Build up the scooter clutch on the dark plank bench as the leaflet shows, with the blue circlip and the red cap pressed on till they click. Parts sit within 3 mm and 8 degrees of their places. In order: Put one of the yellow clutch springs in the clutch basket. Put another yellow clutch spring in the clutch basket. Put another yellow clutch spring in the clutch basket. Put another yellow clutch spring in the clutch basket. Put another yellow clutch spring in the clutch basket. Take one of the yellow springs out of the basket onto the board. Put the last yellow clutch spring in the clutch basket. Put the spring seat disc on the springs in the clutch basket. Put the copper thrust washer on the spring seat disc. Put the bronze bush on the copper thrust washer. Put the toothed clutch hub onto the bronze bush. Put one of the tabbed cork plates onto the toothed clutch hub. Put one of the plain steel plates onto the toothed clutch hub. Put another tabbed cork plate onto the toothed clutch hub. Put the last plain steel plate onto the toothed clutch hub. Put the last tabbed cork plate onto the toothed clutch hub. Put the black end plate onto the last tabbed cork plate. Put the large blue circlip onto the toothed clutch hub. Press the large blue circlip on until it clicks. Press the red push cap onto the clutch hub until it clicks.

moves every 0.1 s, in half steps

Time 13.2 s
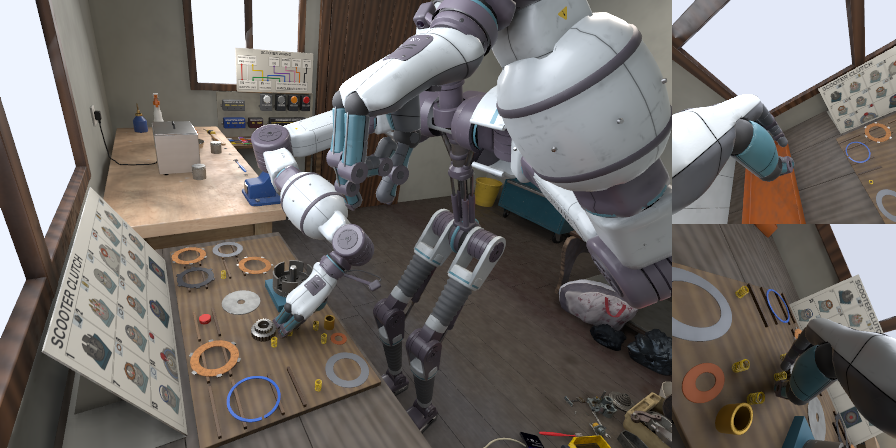C526 R485653419463591518440492420010t521536653i523580655m509555593e458572523 L511534346500600500585500552010t521464653i523421655m509446593e616558362

R500498500
Rt500504500i500496500
Rt500504500i500496500
Rt500501500i500498500
Rt501504499i501495499m500499497
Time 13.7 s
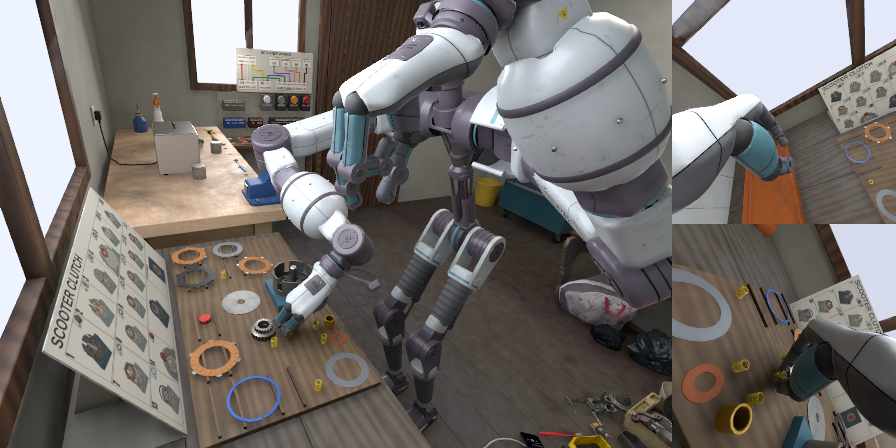C526 R485652418463591518440492420002t521542653i524574655m509555593e458572523 L512534346500600500585500552010t521464653i523421655m509446593e616558362

Rt500501500i500499500m500499500
Rt500502499i500497499
Rt501505499i501495499m500500498
Rt501506498i501494498m500499496
hold
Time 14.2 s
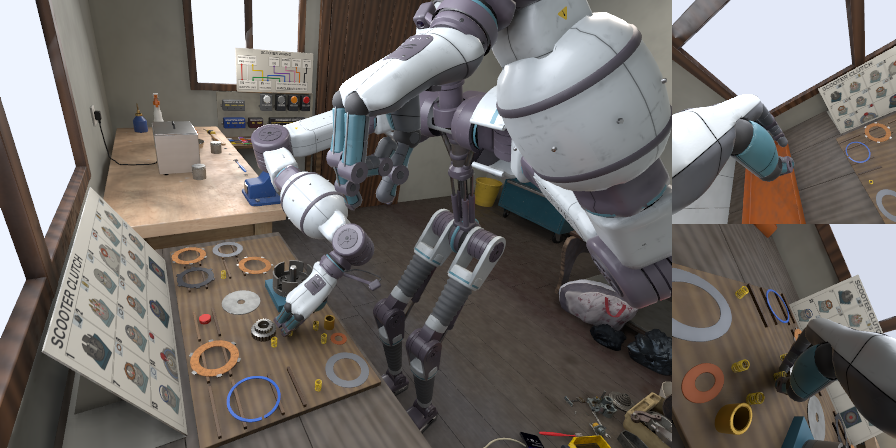C526 R485652419463591518440492420000t521543653i524572655m509553589e458572523 L511534346500600500585500552010t521464653i523421655m509446593e616558362

Ri501494498m500500496
Rm500500496
Rm500500496
R500498500m500500496
R500484500
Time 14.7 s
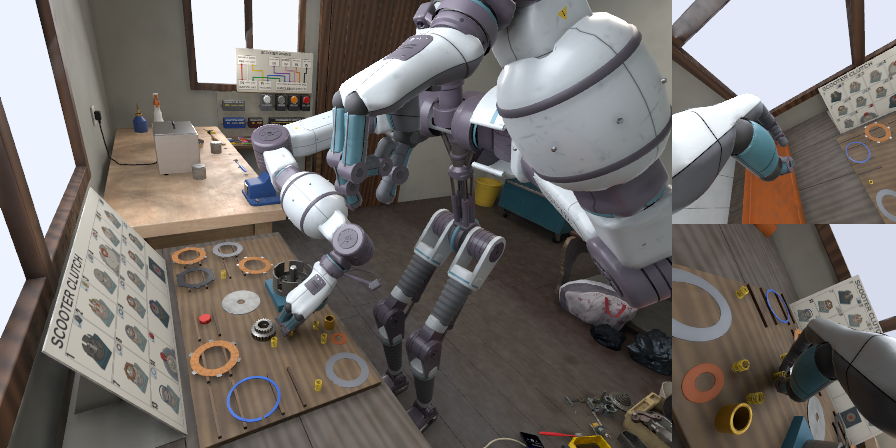C526 R485652419463591518440492420000t521543652i524572654m509553583e458572523 L511534346500600500585500552010t521464653i523421655m509446593e616558362

R500468500m500500496
R499448503
R498438511m500501498
R493432537
R490440566t501506499m500502499
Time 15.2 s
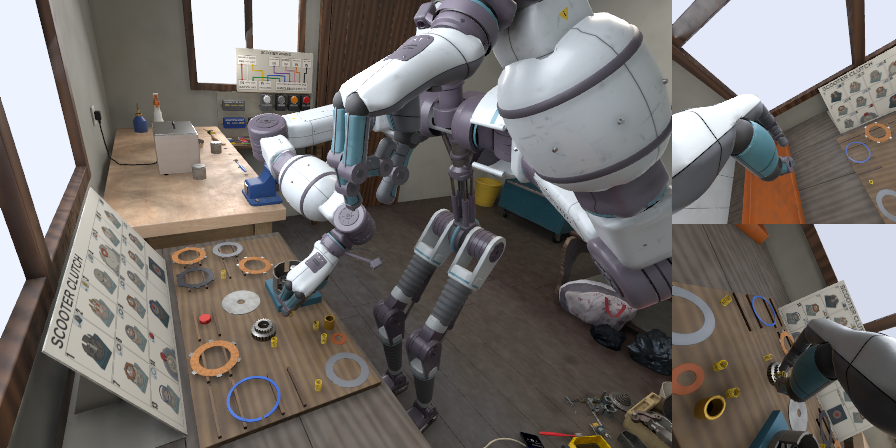C526 R484638423463591517441491420000t521543652i524572654m509554580e454565526 L512535346500600500585500552010t521464653i523421655m509446593e616558362

R484448589501502502500e468472574
R482458601503504501500e470478584
R482462605
R481462603502504499500
R481466603
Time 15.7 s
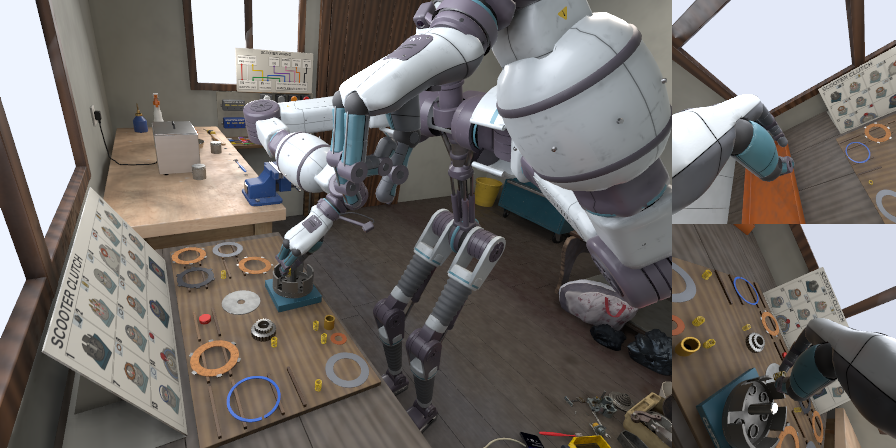C526 R480627448463591518439491421000t522543653i524572654m509556579e447558548 L511534346500600500585500552010t521464653i523421655m509446593e616558362

R482476599502504499500
R488512575
R492550546
R496558518
R498544505
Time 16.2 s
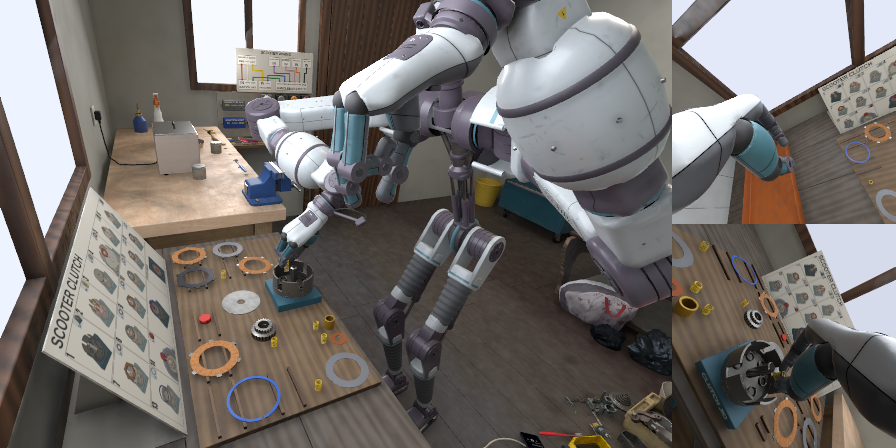C526 R477633462463591519438491422000t522543653i524572654m509556579e445558563 L511534347500600500585500552010t521464653i523421655m509446593e616558362

R500522500
hold
hold
hold
hold
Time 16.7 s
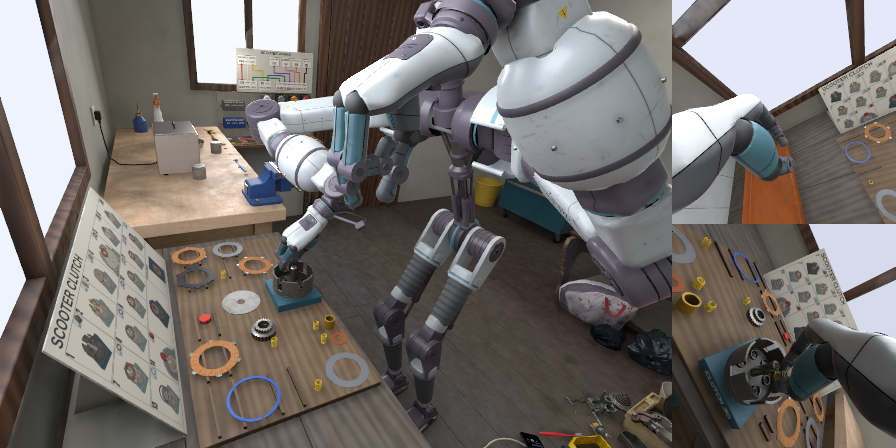C526 R477635462463591519438491422000t522543653i524572654m509556579e445560563 L512534347500600500585500552010t521464653i523421655m509446593e616558362

hold
hold
hold
hold
R494512502t501509498i501492498
R490526502t501510497i501490497
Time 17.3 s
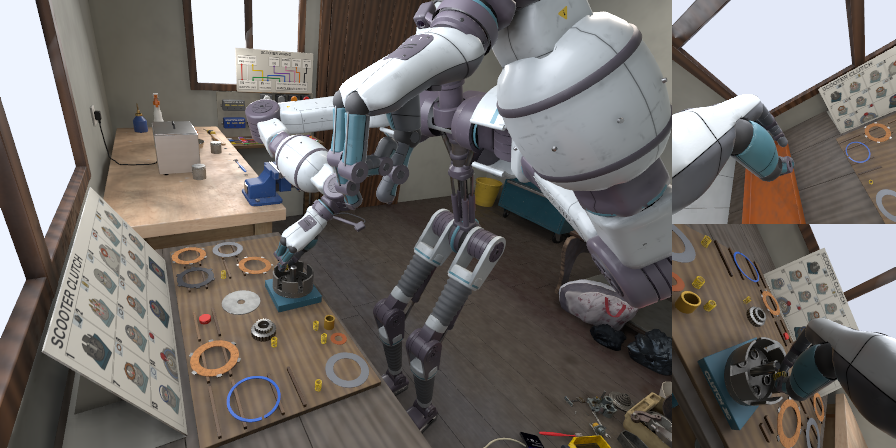C526 R477637462463591519438492422000t522544653i524572655m509556579e445560564 L512534346500600500585500552010t521464653i523421655m509446593e616558362

R490530502t501510497
R496522501t501511497
R498512501i502490497
R500506500
hold
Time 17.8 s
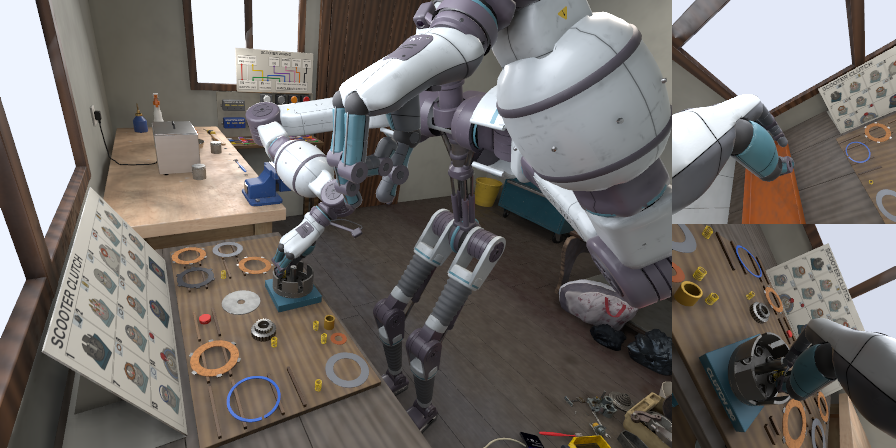C526 R476641462463591519438491422000t521544653i525572655m509556579e446562564 L512534346500600500585500552010t521464653i523421655m509446593e616558362

hold
hold
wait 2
R501502502
R501504502
R501506502
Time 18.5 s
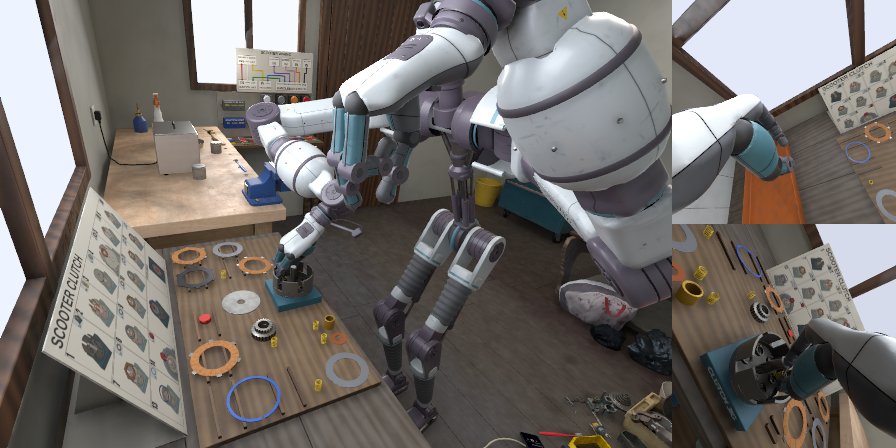C526 R476641463463591519438492422000t521544653i525572655m509556579e446563564 L512534346500600500585500552010t521464653i523421655m509446593e616558362

R500506500
R500506500
R500506500
R500506500
R500506500
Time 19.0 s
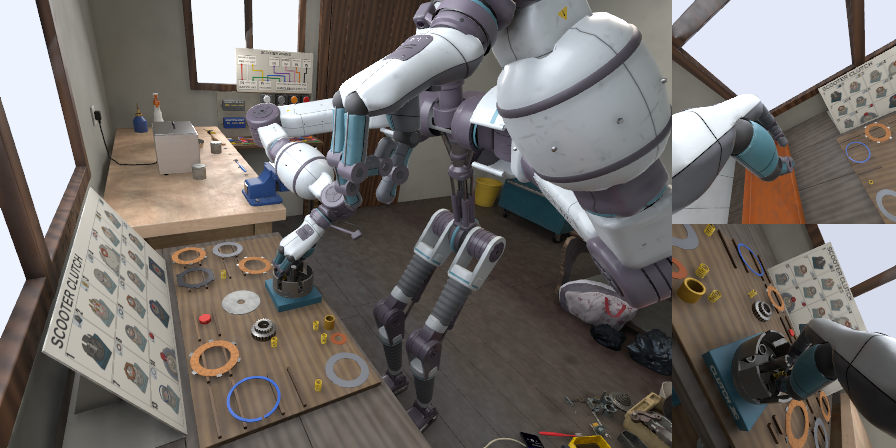C526 R476643463463591519438492422000t521544653i525572655m509556579e446563564 L511534346500600500585500552010t521464653i523421655m509446593e616558362

R500504500t503511497
hold
hold
Rt501508498i501492498
Rt500503499i500497499
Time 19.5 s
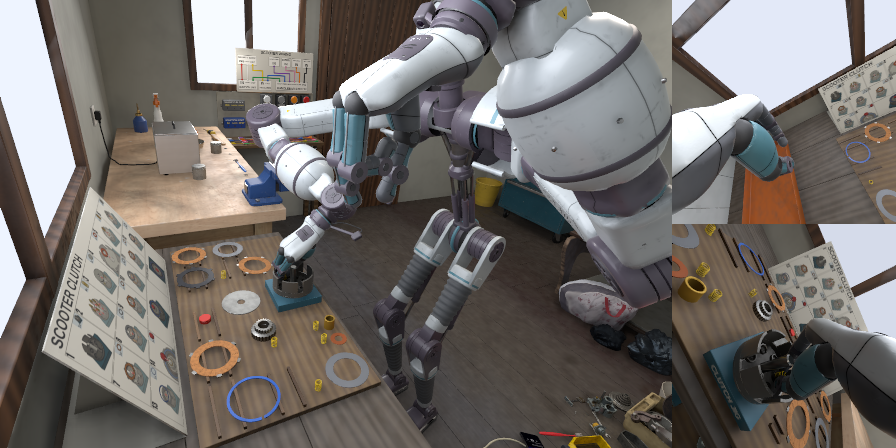C526 R476643463463591519438492422000t523544653i525572655m509556579e446564564 L511534346500600500585500552010t521464653i523421655m509446593e616558362

Rt499500500i500501500
Rt500499500
Ri500501500
Rt500499500
Rt500498500i500502500
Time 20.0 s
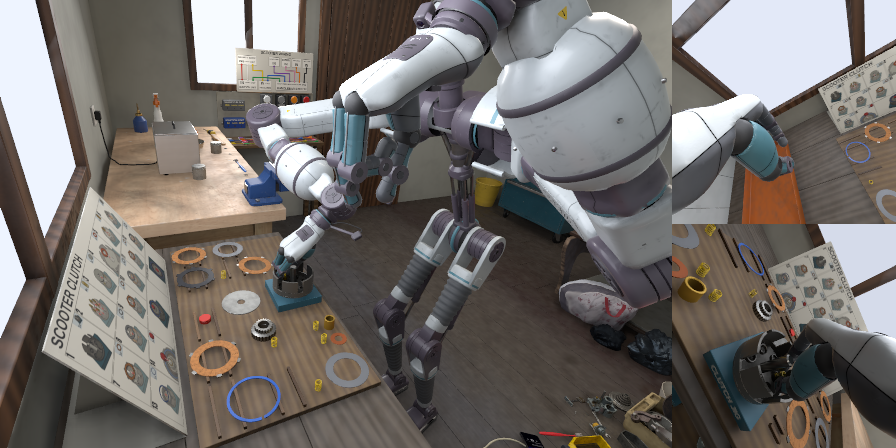C526 R476643463463591519438492422003t522542653i524574655m509556579e446564564 L511534346500600500585500552010t521464653i523421655m509446593e616558362

Rt500498500
Rm500500501
Rm500499507
Ri499501500m500498509
Rm500499509
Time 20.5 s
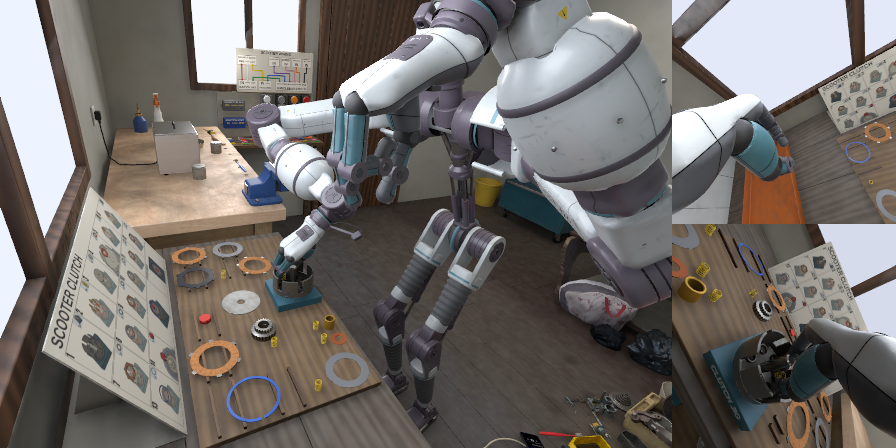C526 R476643463463591519438492422005t522540653i524576655m509554585e446564564 L511534346500600500585500552010t521464653i523421655m509446593e616558362

Rm500500506
hold
Rm499500503
R500498500
R500480500
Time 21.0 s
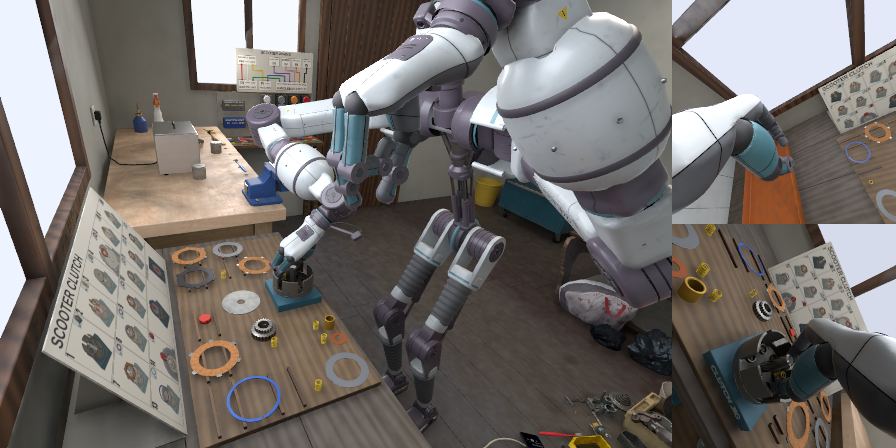C526 R476643463463591519438492422005t522540653i524577655m508554593e446564564 L511534346500600500585500552010t521464653i523421655m509446593e616558362

R498458501
R492438501500498500500
R481432505500494500500t500498500i500501500
R463448510500482500500t499496500i499503500
R448478515500470500500
